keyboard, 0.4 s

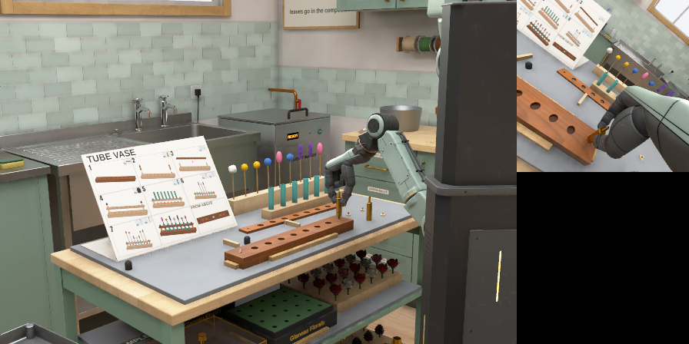R 232 487 1803, -4 100 0, -70 -3 71, 4, tips 19 39 148, 22 69 150, 8 54 76, -13 51 67. Base. Camera 592, 0 22 98, 100 1 0

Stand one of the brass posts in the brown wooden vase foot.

> f8 x4
